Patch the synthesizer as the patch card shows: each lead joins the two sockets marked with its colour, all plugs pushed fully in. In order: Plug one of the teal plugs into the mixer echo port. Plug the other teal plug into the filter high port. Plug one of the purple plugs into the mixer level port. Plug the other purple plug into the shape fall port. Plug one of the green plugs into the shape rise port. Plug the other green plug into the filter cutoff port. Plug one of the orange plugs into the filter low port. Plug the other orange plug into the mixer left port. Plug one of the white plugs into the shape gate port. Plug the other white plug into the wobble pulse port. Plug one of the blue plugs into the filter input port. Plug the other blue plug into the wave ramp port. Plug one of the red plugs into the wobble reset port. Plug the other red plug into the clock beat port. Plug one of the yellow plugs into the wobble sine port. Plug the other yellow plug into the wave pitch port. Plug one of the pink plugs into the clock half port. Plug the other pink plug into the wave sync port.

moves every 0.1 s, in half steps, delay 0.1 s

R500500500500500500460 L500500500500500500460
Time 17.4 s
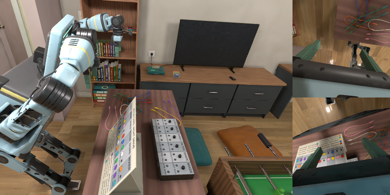C534 R440614444500600500500500600110e428589373 L456618557500600499500499400110e382583567

R499506494500506502460 L500502498500494502460
R497516481500514502460 L503506496501484504460
R496530467499526504463 L503510492501472506460e513498494
R494540454501536506500 L504514491501460508470e518506499
R494548446501542506500 L506516489498454510500e521504498
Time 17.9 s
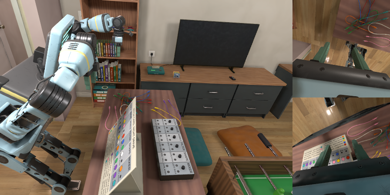C534 R439620438497600501519500598050e427591365 L456620556495600499520500402047e384583566

R492552444501546508500 L506518487496450509500e522506500
R490552443502548509500 L507518485494450511500e520508502
R492552444505548507500e491540427 L507520485494448511500e518508501
R492552444505546507500e493548428 L507518485494448509500e517512507
R494552442503546507500 L509518485492448509500e513512508
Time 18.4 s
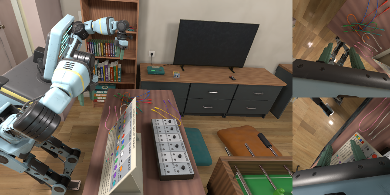C534 R437633423492600506556500583050e425597349 L458625552488599491560500420046e389585566

R494552444505548505500e476546429 L509518485490448508500e508514510
R492552446505548505500e476558431 L509518485491450506500e505518515
R494548446505544505500 L509518483491452504500e501516514
R495544452506540503500 L509516485491456504500e498512512
R497536461504534503500 L508512489491464502500e499516516
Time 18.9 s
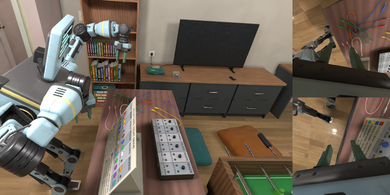C534 R435647408491598515586500551050e419611329 L461630548489597477590500457046e391589569

R497526471504524503500 L505510493494472501500e499516516
R499516484502514500500 L505506497498484502500e499508508
hold
hold
hold
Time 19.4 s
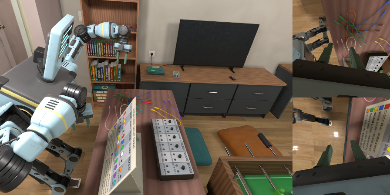C534 R435652402493598518593500536050e412616321 L462632547492596472596500473046e391591572

hold
R500500500 B500503497
B500509492
B501515486
L499502504498500500500 B501520482
B501525478
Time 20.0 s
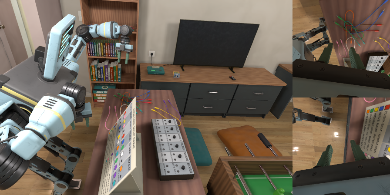C534 R433652404493598519594500534050e409616323 L465631548491596472595500470046e394591574

B501529474
B501532471
B502534469
B502535468
B502535468
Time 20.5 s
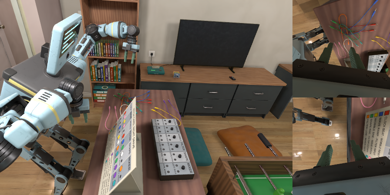C534 R429652413495598519597500524050e397616334 L476632552488596473592500460046e407592586

B502533469
L500500500 B502532470
B501529472
B501526476
B501522481
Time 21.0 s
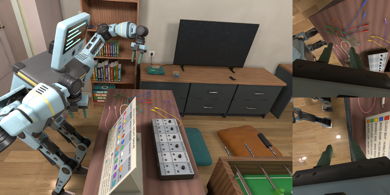C534 R426652422498598519599500511050e383616349 L489632554485595474586500449046e427592597

B501516485
B500510490
B500505495
hold
hold
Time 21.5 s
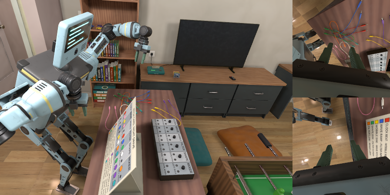C534 R425652425498598519600500508050e380616353 L493632555484595475584500446046e432592600

hold
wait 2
E501504
E508524
E518554
E527582
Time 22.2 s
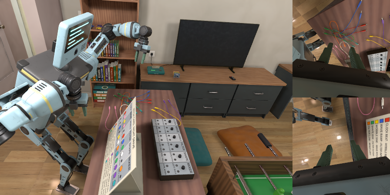C534 R425652424498598520600500508050e380616353 L493632555484595475584500446046e432592600

E531593
E526580
E517551
hold
hold
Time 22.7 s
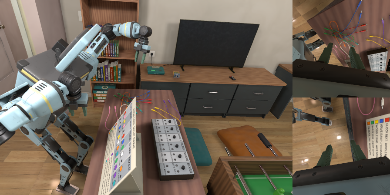C534 R425652424498598520600500508050e380616353 L493632555484595475584500446046e432592600

hold
hold
hold
hold
R505504514502500500480 L501514482496490502500
R509508530506502500500 L502528462490478506500
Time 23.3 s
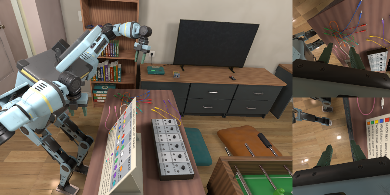C534 R425652425498598520600500508050e380616353 L493632554484595474585500447046e432592600

R516512547510504500500 L505546442484466507500e513528517
R519516561512504501500 L507556424480456509500e515534521
R523518569514504501500 L510564414476452507500e511530519
R523518571514504501500 L512566410472448505500e509538522
R523518571514504501500 L512566408470446503500e509538520
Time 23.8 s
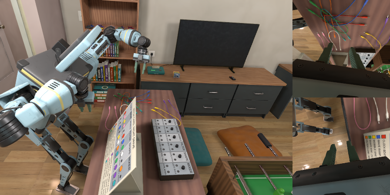C534 R430656440499596530600500505030e390615357 L495647535491588453598500482046e435597603

R523516573514504501500 L512566408470448499500
R521516569514506501500 L514562415474450495500
R521516565514506501500e539502526 L514558419474452495500
R519514559514504499500e535500526 L513556427476456493500e514464459
R518512555512502499500e533504525 L513554434478458491500
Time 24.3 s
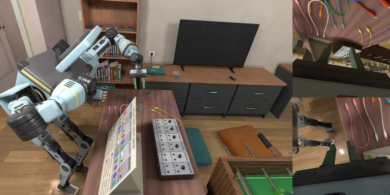C534 R436661459499591541600501500030e403616366 L498664511520573435596500529046e438601603

R516512551512502501500e531504525 L513552438480460491500
R514512545510504500500e527506521 L508552452484470493500
R514510539508504498500 L507550466490478494500
R512508537508502498500 L507550472492482494500e539502440
R511506532506502500500 L503550482494488496500e539528472
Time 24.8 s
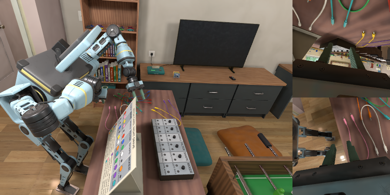C534 R441664472501587549600500498030e411617372 L501678498543562435583500555046e445588581

R511506530506502500500 L502550494498494498500e535532487
R507504520 L500534498e522522491
R502502508
hold
hold
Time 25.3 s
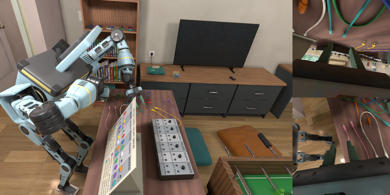C534 R442665478502585552600500497030e415618376 L501687496547560436581500559046e453594576

L500500500500500500472
L502504500
L500508502
L500510502
L502512502
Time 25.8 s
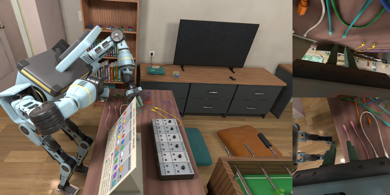C534 R442665477502585552600500497030e415618376 L501688497547560436581500559018e453594576

L502510502
L502510502
L502510502
L502510502
L500510502
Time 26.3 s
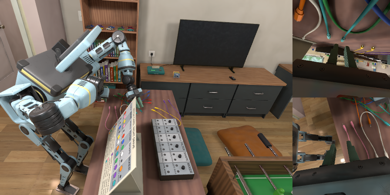C534 R442665477502585552600500497030e415618376 L502691497547560436581500559018e455597576

L500510502
L500512500
L500512500
L500510500
L500510500
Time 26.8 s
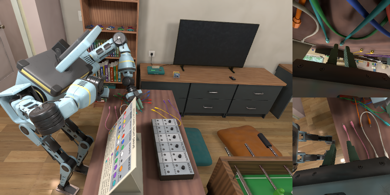C534 R442665477502585552600500497030e415618376 L502694497547561436581500559018e456599576

L500512500
L500512500
L500510500
L500510500
L500500500
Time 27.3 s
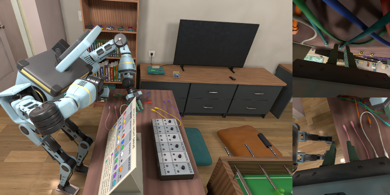C534 R442665477502585552600500497030e415618376 L502696497547560436581500559018e458601576

hold
hold
hold
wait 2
L500500500500500500482
hold
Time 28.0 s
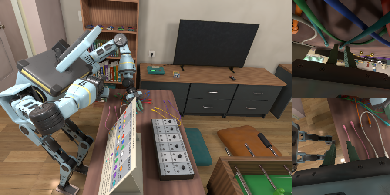C534 R442665477502585552600500497030e415618376 L502696497547560436581500559018e458601576

hold
hold
hold
hold
R500500500500500500470 L500482500
L500462502502504500500
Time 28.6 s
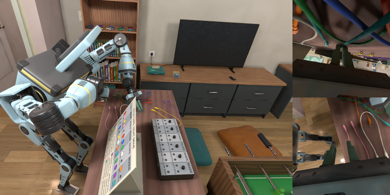C534 R442665477502585552600500497020e415618376 L502695497547560436581500559007e457600576

L502452508508516504500
R500500502 L503454512514530509500
R507506516 L505466516520538511500
R517512533502502500500 L507480520522542511500e497546558
R524516553 L507488524524544509500e508558548
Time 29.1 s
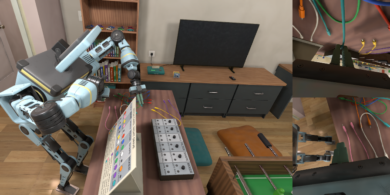C534 R444666481502585552600500496000e417618379 L503684501524572435594500534007e452602588

R531520567502502500500 L509488528524542505500e513546525
R535526576504502500500 L507484524524542503500e516534507
R537526580504504500500 L505484524526544503500e518524493
R536526582504504500500 L507486526526544501500e521512479
R536526582504504500500 L509484524524542499500e521510475
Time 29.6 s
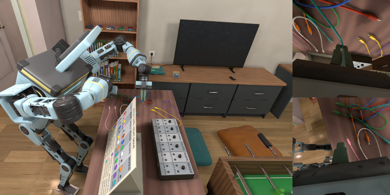C534 R453673502503584554600500494000e429620398 L505680508498586449600499494007e456610590

R537528582 L509486522522538497500e517502473
R535530578502504498500 L509488522520534497500e511492472
R527538567504502498500 L507488516516528497500e509492476
R516546555 L504494510512520497500e509504488
R508542538502502500500 L502498504
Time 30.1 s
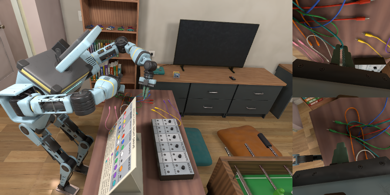C534 R461682520504583556600500492000e435625414 L507677513488593466594500466008e459610584

R503532522 L502500502502502500500
R502518510
hold
hold
hold
R504500506
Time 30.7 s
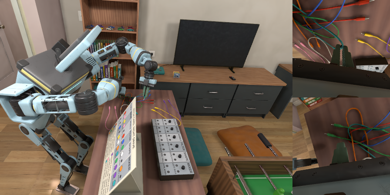C534 R462688524505582557600500492000e437629420 L507677513488594468593500464008e460611584

R509502512
R517504521
R521506525
R517514523
R513522517498500500500
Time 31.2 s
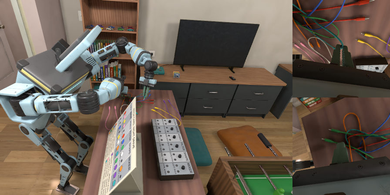C534 R466690530505582556600500492000e438633426 L507677513488594468593500464007e460611584

R508522508
R502518502
hold
hold
hold
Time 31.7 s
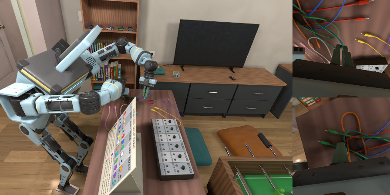C534 R467693531505583556600500492000e438635428 L507677513488594468593500464007e460611584

R500504500
R500510500
R500512500
R500512500
R500510500
R500510500
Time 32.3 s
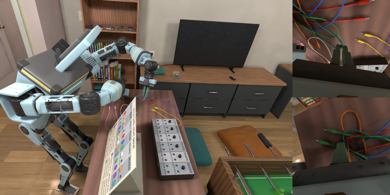C534 R467695531505583556600500492000e438636428 L507677513488594468593500464007e460611584

hold
hold
L506492506502506498500
L512484511506514498500
L519474515510522496500e509502482
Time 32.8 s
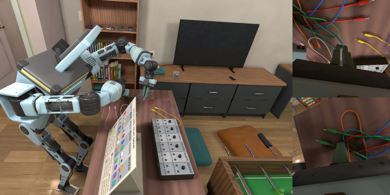C534 R467695531505583556600500492000e438636428 L508677514488594468593499462007e460611584

L525468519512528495500e511504480
L529464521514530493500e509496474
R500506500 L531462521514532491500
R500506500 L531462523515534489500
L531460523513534489500
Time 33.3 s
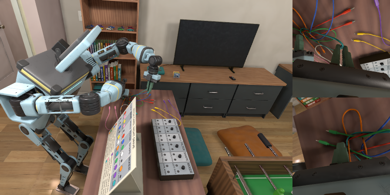C534 R467695531505583556600500492000e438636428 L514668519487598483580500440008e462610577

L533460521513532489500
L533460521513532487500
L531462519511530486500
L527466517509526488500
L521476513506520492500
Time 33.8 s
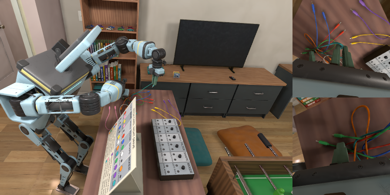C534 R467695531505583556600500492000e438636428 L523657525496600497558500418008e462606571

L516482511504514494500
L510492506502508496500
hold
hold
L500500500
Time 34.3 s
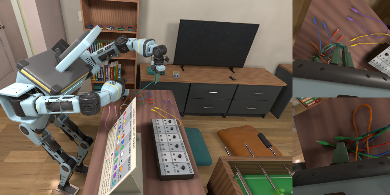C534 R467695531505583556600500492000e438636428 L526653527500600500548500412008e462605570

hold
hold
L508494498502502494500
L514486499507506488500e500498496
L520478497509508482500e500500498
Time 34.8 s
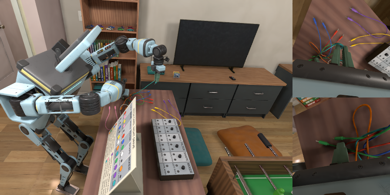C534 R467695531505583556600500492000e438636428 L527652527502600501547500412008e462604569

L528472497511510478500e500500496
L532468497511512474500e498496498
L532466497511512472500e498494500
L532464495511512470500e496494502
L530466495511512470500e496492502
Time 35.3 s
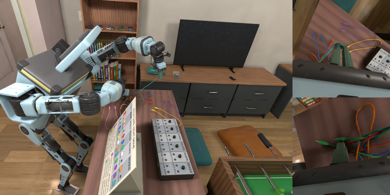C534 R467695531505583556600500492000e438636428 L535644526526596510537500407008e462603569

L532466495511512470500e494490502
L532464495509512470500
L528466495509510472500
L526470495507508476500
L520478495505508480500
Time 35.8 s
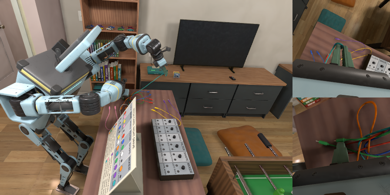C534 R467695531505583556600500492000e438636428 L542635525549586515528500404008e460601569

L514484497505506486500
L508492500502504492500
hold
hold
hold
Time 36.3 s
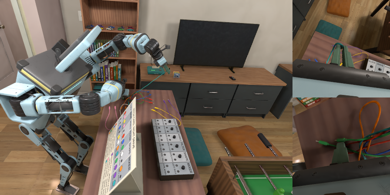C534 R467695531505583556600500492000e438636428 L545632524559579514524500403007e459600570

hold
hold
hold
L502500500
hold
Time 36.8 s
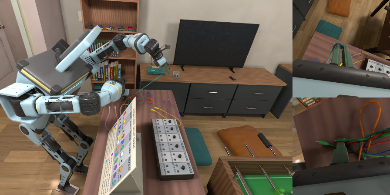C534 R467695531505583556600500492000e438636428 L545632524559579514524500403007e459600570

hold
hold
hold
hold
hold
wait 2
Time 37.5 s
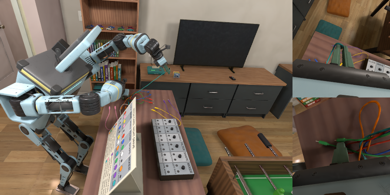C534 R467695531505583556600500492000e438636428 L545632524559579514524500403007e459600570

L506492500500500496500
L510482500502500492500
L514474501503502488500
L518468501503504486500
L520462503505504484500e500500500
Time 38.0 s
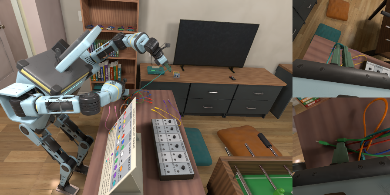C534 R467695531505583556600500492000e438636428 L547627524564575515523500403007e459599570

L520460501505504482500e502502500
L520464501503504482500
L518468501503502484500
L514476501503502488500
L510482500502502492500e502504502
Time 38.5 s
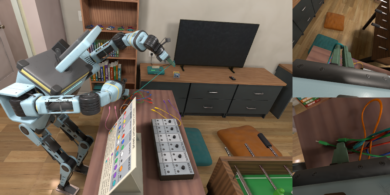C534 R467695531505583556600500492000e438636428 L552617524575564515520500402007e458598570

L506490500
hold
hold
hold
hold
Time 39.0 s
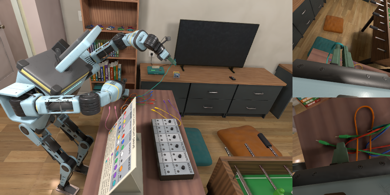C534 R467695531505583556600500492000e438636428 L553616524576563515520500402007e458599570

hold
hold
L498492498500502500500
L494482496500504498500
L490470494500508498500
L486464493500510498500
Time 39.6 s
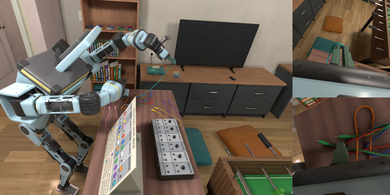C534 R467695531505583556600500492000e438636428 L552613524577562514517500402007e457597570

L484458491500512496500
L484454489500512496500
L485456487500512498500
L483458487500514498500
L479460485500516498500
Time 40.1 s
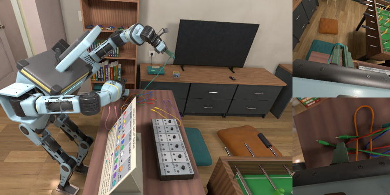C534 R467695531505583556600500492000e438636428 L548602521580560506507500400007e455594571

L477460483500518500500
L475462481500518500500
L473464479500520500500
L471468479502522502500
L469470477502522504500
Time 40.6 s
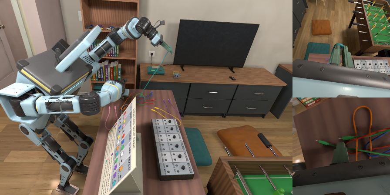C534 R467695531505583556600500492000e438636428 L541591516580559492490500400007e452591573

L471474477500520504500
L473478479500518502500
L479484485500514502500
L486488489500512502500
L494494494
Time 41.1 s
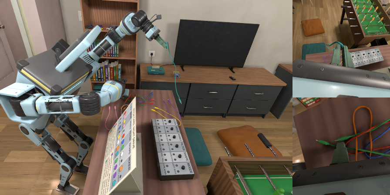C534 R467695531505583556600500492000e438636428 L533584510575562477472500404007e450589574

hold
hold
hold
hold
hold
